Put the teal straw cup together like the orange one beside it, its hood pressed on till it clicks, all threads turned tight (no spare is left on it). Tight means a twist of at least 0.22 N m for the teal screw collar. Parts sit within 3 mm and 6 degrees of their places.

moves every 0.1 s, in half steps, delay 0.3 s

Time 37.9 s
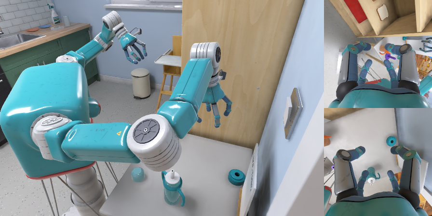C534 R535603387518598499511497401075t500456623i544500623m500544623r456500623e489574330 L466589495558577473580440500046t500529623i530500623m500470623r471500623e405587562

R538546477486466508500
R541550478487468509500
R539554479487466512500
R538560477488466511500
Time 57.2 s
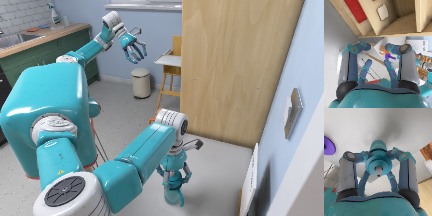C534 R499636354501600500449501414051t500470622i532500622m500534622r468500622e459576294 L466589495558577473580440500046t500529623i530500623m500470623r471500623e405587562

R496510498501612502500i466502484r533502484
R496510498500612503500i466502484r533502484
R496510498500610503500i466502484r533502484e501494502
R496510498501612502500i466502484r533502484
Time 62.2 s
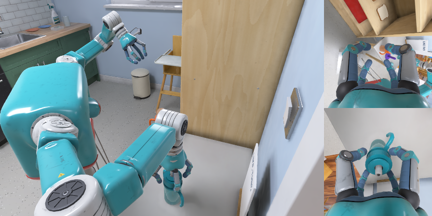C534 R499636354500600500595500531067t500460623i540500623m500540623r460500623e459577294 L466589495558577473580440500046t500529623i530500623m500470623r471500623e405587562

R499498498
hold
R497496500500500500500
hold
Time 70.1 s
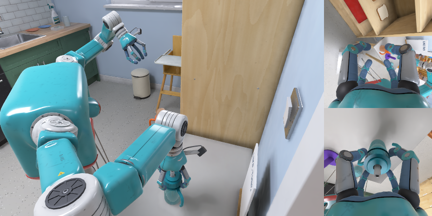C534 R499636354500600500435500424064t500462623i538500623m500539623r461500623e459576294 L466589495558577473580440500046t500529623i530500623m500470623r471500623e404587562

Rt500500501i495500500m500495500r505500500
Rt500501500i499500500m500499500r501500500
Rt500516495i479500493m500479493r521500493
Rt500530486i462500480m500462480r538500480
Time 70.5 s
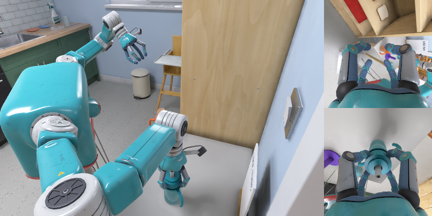C534 R499636354500600500435500424054t500467623i534500623m500534623r466500623e459576294 L466589495558577473580440500046t500529623i530500623m500470623r471500623e404587562

Rt500537478i452500466m500452467r548500466
Rr547500467
R498508501i454500467r546500468
R497518500500508500500
R497516500501546502500i454500468m500454468
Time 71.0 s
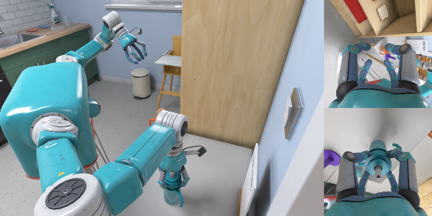C534 R499637354500600500435500424050t500469623i532500623m500532622r468500622e459576294 L466589495558577473580440500046t500529623i530500623m500470623r471500623e404587562

R496516498501584502500
R497516500501602502500
R497516500501608502500e501498502
R497514500502608503500e501498502
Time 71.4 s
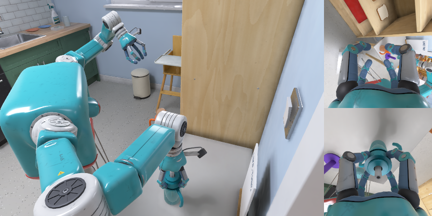C534 R499637354501600500425501434049t500469622i531500622m500532622r468500622e459577294 L466589495558577473580440500046t500529623i530500623m500470623r471500623e404587562

R497514500502600503500e501500502
R497514500501564502500
R497514500
hold
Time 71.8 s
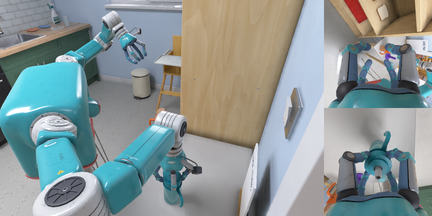C534 R499637354501600500400501506049t500469622i531500622m500532622r468500622e459576294 L466589495558577473580440500046t500529623i530500623m500470623r471500623e404587562

hold
R497518500500508503500
R497522500501522502500
R497526500501532502500
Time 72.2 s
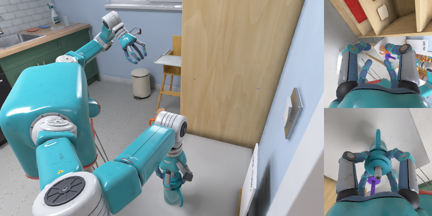C534 R499637354501600500406501533049t500469622i531500622m500532622r468500622e459576294 L466589495558577473580440500046t500529623i530500623m500470623r471500623e405587562

R497528500501534502500
R499530498500534503500
R499530498500532503500
R497530500501532504500
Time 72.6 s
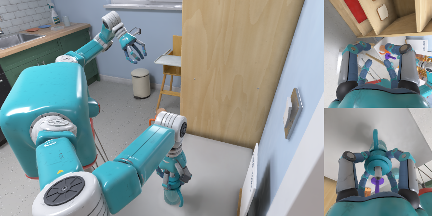C534 R499637354501600500411501546049t500469622i531500622m500532622r468500622e459576294 L466589495558577473580439500046t500529623i530500623m500470623r471500623e405587562

R497530500502534503500
R497532500501534502500
R497532500500534503500
R499530498501534504500
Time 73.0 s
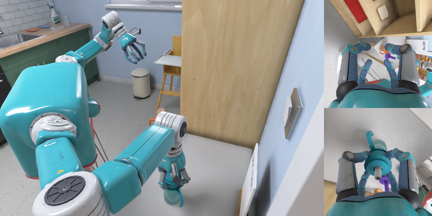C534 R499638354501600500425501566049t500469622i531500622m500532621r468500622e459576294 L466589495558577473580439500046t500529623i530500623m500470623r471500623e404587562

R499532498501534504500
R497532500500534503500
R497530500500534503500
R499532498501530502500
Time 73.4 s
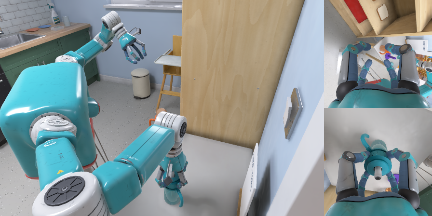C534 R499638354501600500446500584049t500469622i531500621m500532621r468500622e459576294 L466589495558577473580439500046t500529623i530500623m500470623r471500623e405587562

R503500498500500500500
R503500498
hold
hold
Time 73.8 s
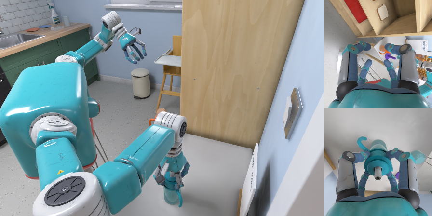C534 R499638354502600500463501593049t500469622i531500621m500532621r468500622e459576294 L466589495558577473580439500046t500529623i530500623m500470623r471500623e405587562

hold
R500498500
hold
hold
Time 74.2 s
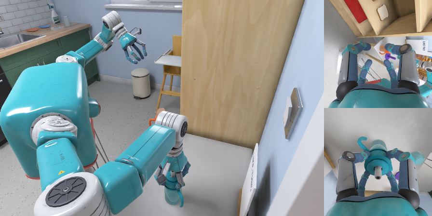C534 R499637354501600500459501591049t500469622i531500622m500532622r468500622e459576294 L466589495558577473580440500046t500529623i530500623m500470623r471500623e405587562

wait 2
R499502498t500521491i470500487m500470487r530500487
R497502500500502500500t500502500i496500500m500497500r503500500
R497504500500504500500t500499500i501500500m500501500r499500500
Rt500498500i502500500m500502500r498500500
R499504498500502500500t500497500i503500500m500503500r498500500
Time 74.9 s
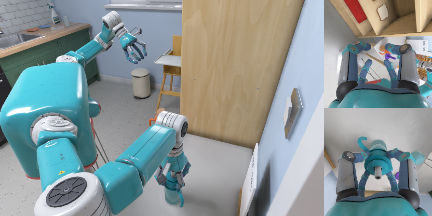C534 R499637354501600500459501591050t500468622i532500622m500532622r468500622e459576294 L466589495558577473580440500046t500529623i530500623m500470623r471500623e405587562

R499496498500502500500t500493500i507500500m500506500r493500500
R497470500500502500500t500488500i512500500m500512500r488500500
R498440501t500491501i510500501m500510501r490500501
R501414504500500497500m500506501
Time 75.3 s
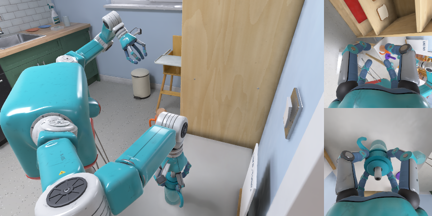C534 R499638354501600500461500592057t500465622i535500622m500535622r465500623e459576294 L466589495558577473580440500046t500529623i530500623m500470623r471500623e405587562

R501398512501500494500r498500500
R502394526503500490500
R502400543504498489500
R503412562505498486500
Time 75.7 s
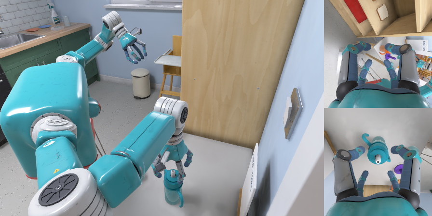C534 R499624355502600500462501592077t500455623i545500623m500545623r454500623e458574294 L466589495558577473580440500046t500529623i530500623m500470623r471500623e405587562

R505424578505498484500
R507440587506498481500e553478558
R506454590507498480500
R506470575509498481500
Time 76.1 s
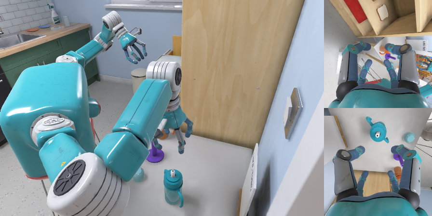C534 R501603366512599503461501592077t500455623i545500623m500545623r454500623e464571300 L466589495558577473580440500046t500529623i530500623m500470623r471500623e405587562

R503484555507498485500
R500492527503500490500
R499496508502500496500
hold
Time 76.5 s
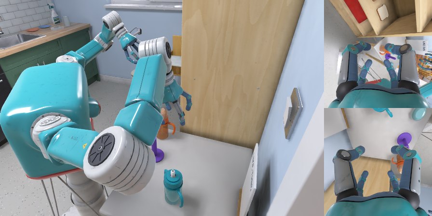C534 R503595383525596508460502591077t500455623i545500623m500545623r454500623e474567311 L466589495558577473580440500046t500529623i530500623m500470623r471500623e405587562

hold
hold
hold
B496500497
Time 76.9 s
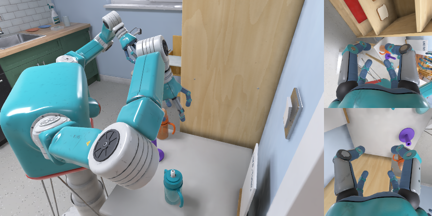C534 R503594386528596510460503591077t500455623i545500623m500545623r454500623e476566314 L466589495558577473580440500046t500529623i530500623m500470623r471500623e405587562

B484500489
B469501477
R488492494 B457501468
R491494494 L492494496 B451500464
B451499461
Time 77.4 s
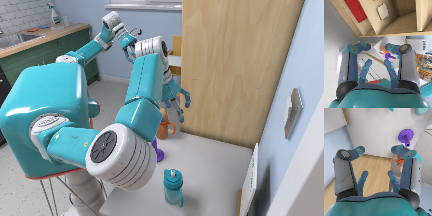C534 R501595384527596509461503592077t500455623i545500623m500545623r454500623e472566312 L466589494557577472580440499046t500529623i530500623m500470623r471500623e403587561

L503500500 B458498462
B470498466
B486497474
hold
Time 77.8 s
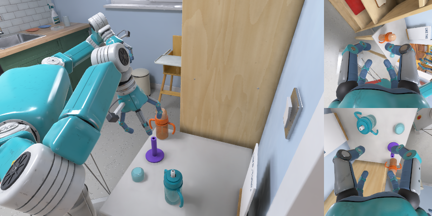C534 R476594370529595507468503595077t500455623i545500623m500545623r454500623e443566300 L450589482556577468579440492046t500529623i530500623m500470623r471500623e395587554

R507500502 L506500501
hold
hold
hold
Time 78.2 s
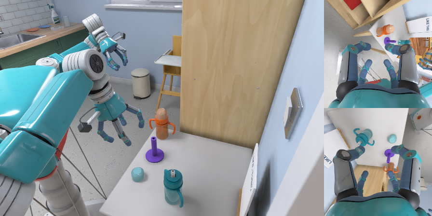C534 R467594361529596506473502596077t500455623i545500623m500545623r454500623e429566294 L447589475553577465579440488046t500529623i530500623m500470623r471500623e395587550

hold
hold
hold
hold
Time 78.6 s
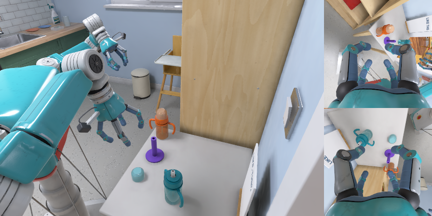C534 R466594361529596505474503596077t500455623i545500623m500545623r454500623e429566294 L446589475553577465579440488046t500529623i530500623m500470623r471500623e396587550

R497502502497492500500t500497500i503500500m500503500r497500500 B500500500
R496508505496484498500t500495500i505500500m500505500r495500500
R496518511494476499500t500495500i505500500m500505500
R492526516493470498500
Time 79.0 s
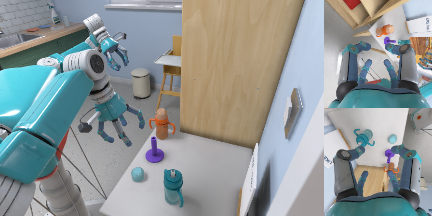C534 R467594361529596505474503596077t500455623i545500623m500545623r454500623e429566294 L447589475553577465579440488046t500529623i530500623m500470623r471500623e396587550

R490536520493468498500
R491544522492468499500
R492550523490466497500
R491554524492466496500
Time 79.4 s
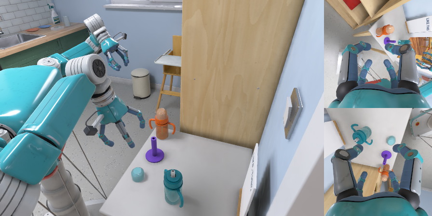C534 R466598364529595506458507590086t500450623i550500623m500550623r450500623e430568294 L447589475553577465579440488046t500529623i530500623m500470623r471500623e396587550

R492560523493468498500
R493566525493468498500
R496574525492466496500
R499582523492468496500
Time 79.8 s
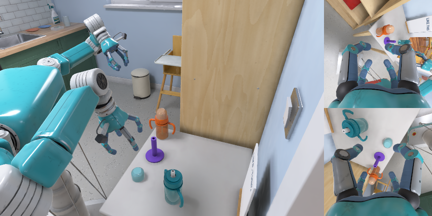C534 R464610369529595507437513576087t500450623i550500623m500550623r450500623e433572296 L447589475553577465579440488046t500529623i530500623m500470623r471500623e396587550

R501586519493472498500e519542509
R503582515496476498500e514538509
R503566510496482498500
R504548505497490500500
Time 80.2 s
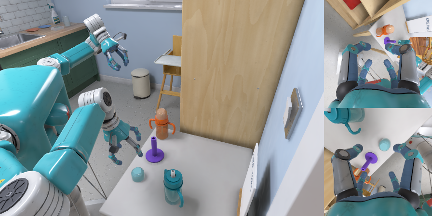C534 R464627374529595509420519557087t500450623i550500623m500550623r450500623e438580298 L447589475553577465579440488046t500529623i530500623m500470623r471500623e396587550

R501524502499496498500
hold
hold
hold
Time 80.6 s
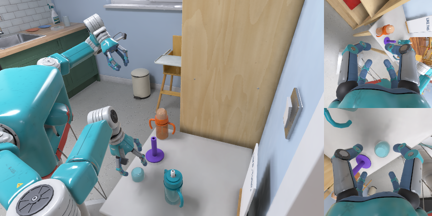C534 R465642377528595510413521545087t500450623i550500623m500550623r450500623e441588300 L447589475553577465579440488046t500529623i530500623m500470623r471500623e396587550

hold
hold
R502516499t500506500i496500500m500495500r505500500
R505536496
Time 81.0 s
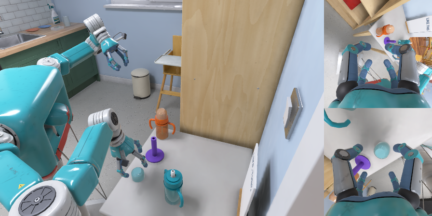C534 R465643377529595510413522545087t500450623i550500623m500550623r450500623e441588300 L447589475553577465579440488046t500529623i530500623m500470623r471500623e396587550

R506548498i495500500m500495500r505500500
R506550501t500504500i495500500m500495500r505500500
R504538502t500504500i495500500m500495500r505500500
R503524500t500504500i495500500m500495500r505500500
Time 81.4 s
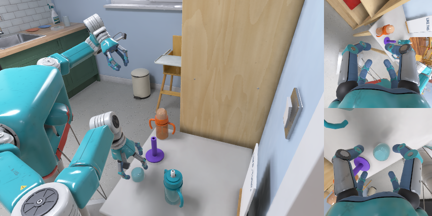C534 R465647376529595510413522545080t500454623i548500623m500547623r453500623e441591300 L447589475553577465579440488046t500529623i530500623m500470623r471500623e396587550

R500518500t500505500i495500500m500495500r505500500
R500514500t500505500i495500500m500495500r505500500
R500506500t500505500i495500500m500495500r505500500
R500500500t500505500i495500500m500495500r505500500
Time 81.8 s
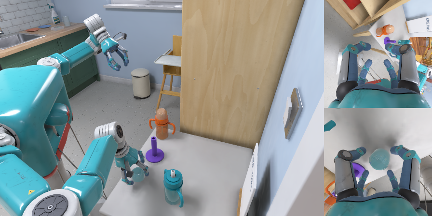C534 R467656376529595510413522545071t500458623i543500623m500542623r458500623e442596300 L447589475553577465579440488046t500529623i530500623m500470623r471500623e396587550

Rt500505500i495500500m500495500r505500500
Rt500505500i495500500m500495500r505500500
Rt500506500i494500500m500495500r505500500
Rt500506500i494500500m500495500r505500500
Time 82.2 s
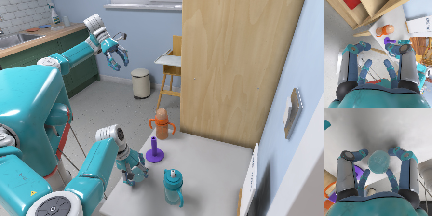C534 R467658376529595510413522545059t500464623i538500623m500537623r463500623e442598300 L447589475553577465579440488046t500529623i530500623m500470623r471500623e396587550

Rt500506500i494500500m500495500r505500500
Rt500501500i494500500m500499500r505500500
Rt500504499i495500499m500494499r504500499
Rt500511496i485500495m500484495r514500495
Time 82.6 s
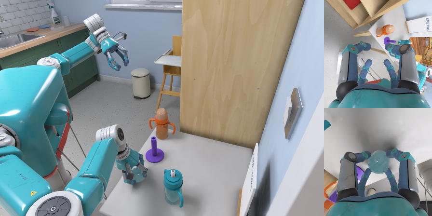C534 R467658376529595510413522545048t500470623i532500623m500532623r469500623e442598300 L447589475553577465579440488046t500529623i530500623m500470623r471500623e396587550

Rt500518493i477500490m500475490r523500491
Rt500519492i474500488m500474488r525500489
R498496501r524500490
R498484501
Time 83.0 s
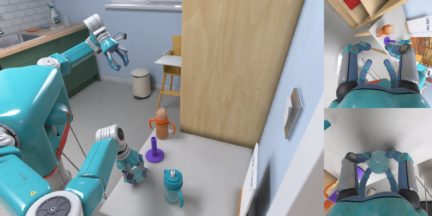C534 R467658376529595510413522545045t500472623i529500624m500531623r471500623e442597300 L447589475553577465579440488046t500529623i530500623m500470623r471500623e396587550

R499468498m500475489
R502446496500502500500e496466495
R505426494501504502500e496454495
R518410487500506503500e491450494
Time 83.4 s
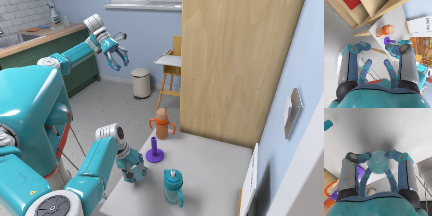C534 R467656376529595510413522545043t500473623i529500623m500530623r472500623e442597300 L447589475553577465579440488046t500529623i530500623m500470623r471500623e396587550

R531402477500508503500e486448491
R543406468500510503500
R555414460498512501500
R564426453498514501500
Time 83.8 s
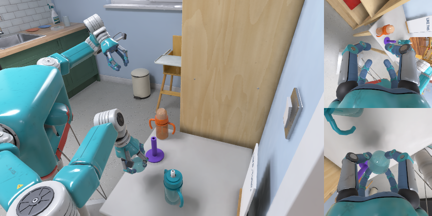C534 R470640374528596509415521548043t500473623i529500623m500530623r472500623e441588299 L447589475553577465579440488046t500529623i530500623m500470623r471500623e396587550

R572438449500514503500
R577454446500516503500
R577468446500516500500
R560490456500514500500
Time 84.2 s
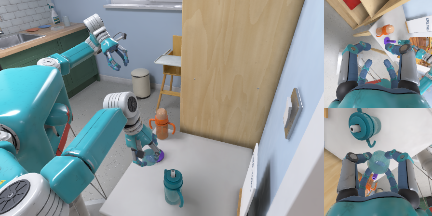C534 R483622365527596506419520556043t500473623i529500623m500530623r472500623e437580297 L447589475553577465579440488046t500529623i530500623m500470623r471500623e396587550

R540508470498512501500
R521510485498508501500
hold
R497498500
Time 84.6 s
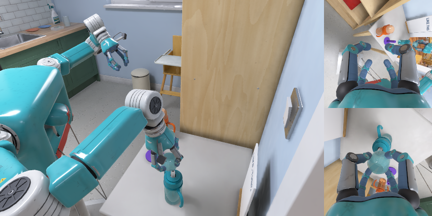C534 R497618354526597503425518564043t500473623i529500623m500530623r472500623e438579298 L447589475553577465579440488046t500529623i530500623m500470623r471500623e396587550

hold
R497500500t500520490i472500486m500471486r527500487
R498516501t500522489i469500484m500469484r530500485
R497530502m500468484
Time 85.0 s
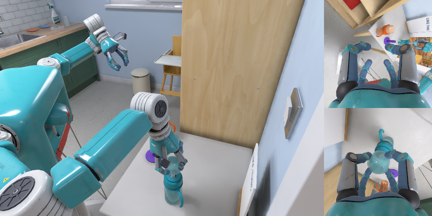C534 R499619353526597502427518566043t500473623i529500623m500530623r472500623e438580299 L447589475553577465579440488046t500529623i530500623m500470623r471500623e396587550

R497530502r530500485
R498522501
R498518501
R497516500
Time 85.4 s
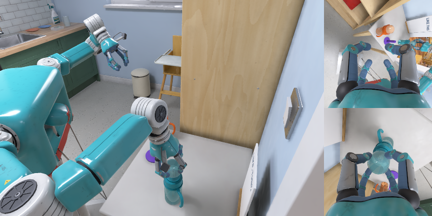C534 R499624353526597502427518566043t500473623i528500623m500530623r472500622e438581298 L447589475553577465579440488046t500529623i530500623m500470623r471500623e396587550

R499514498
R499514498
R498514501
R498514501
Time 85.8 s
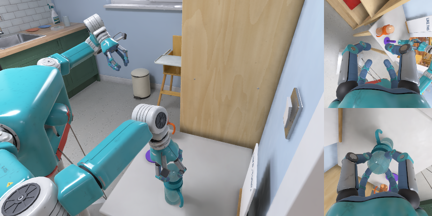C534 R499629353526597502427518566043t500473623i528500623m500530623r472500622e439583298 L447589475553577465579440488046t500529623i530500623m500470623r471500623e396587550

R499522498500500500500
R499528498
hold
hold
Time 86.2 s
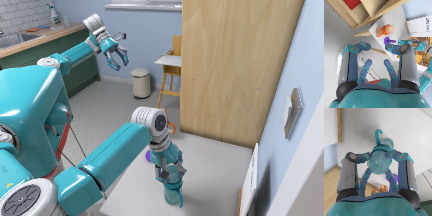C534 R499630353527596502427519566043t500473623i528500623m500530623r472500622e439584298 L447589475553577465579440488046t500529623i530500623m500470623r471500623e396587550

R500532500t500526487i465500480m500464480r535500481
R500538500t500531482i459500473m500459473r540500474
R499544498t500531481i458500472m500458472r541500472
R500546500
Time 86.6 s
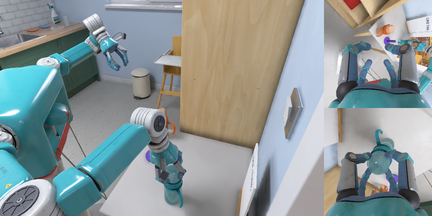C534 R499630353528596502428519566043t500473622i528500622m500529622r472500622e438584297 L446589475553577464579439488046t500529623i530500623m500470623r471500623e396587550

R500546500
hold
hold
R500536500
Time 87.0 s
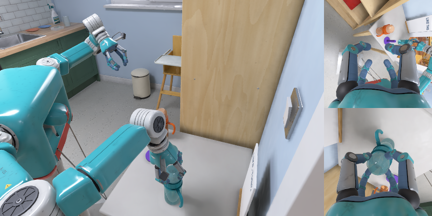C534 R499631353529596502428520566042t500473622i528500621m500529621r472500622e438585297 L446589475554577464579439488046t500529623i530500623m500470623r471500623e396587550

R499524498
R499510498
R497494500
R497486500
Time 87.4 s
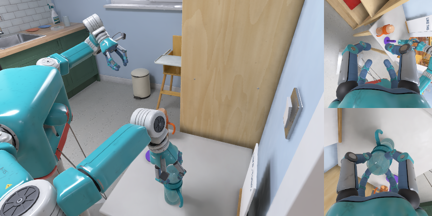C534 R499631353528596502427520566042t500473622i528500622m500529622r472500622e438585297 L446589475553577464579439488046t500529623i530500623m500470623r471500623e396587550

R498480501
R498482501
hold
hold
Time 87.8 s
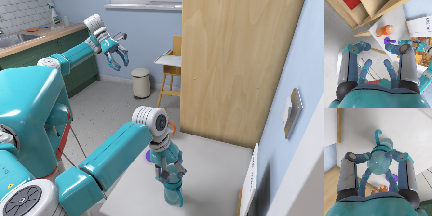C534 R499629353526597502427518566042t500474622i528500622m500529622r472500622e439584298 L447589475553577465579440488046t500529623i530500623m500470623r471500623e396587550

R499496498
hold
hold
hold
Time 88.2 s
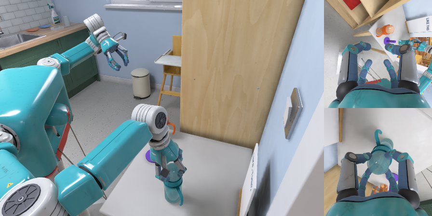C534 R499628354526597502427518566042t500474622i528500622m500529622r472500622e439583298 L447589475553577465579440488046t500529623i530500623m500470623r471500623e396587550

R498504501
R498512501
R497512500
R499508498
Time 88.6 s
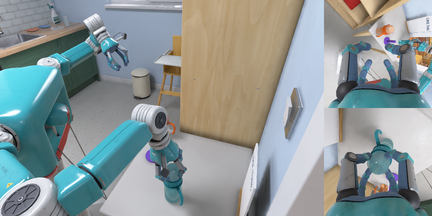C534 R499628353526596502427518566042t500474622i528500622m500529622r472500622e439583298 L447589475553577465579440488046t500529623i530500623m500470623r471500623e396587550

hold
R497502500
hold
hold
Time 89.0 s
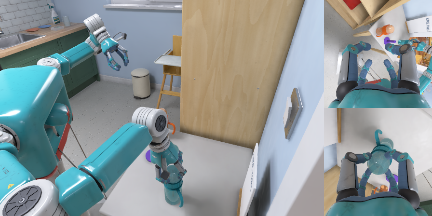C534 R499630353527596502427519566042t500473622i528500622m500529622r472500622e439584297 L447589475553577465579440488046t500529623i530500623m500470623r471500623e396587550

R499496498
hold
hold
R498498501
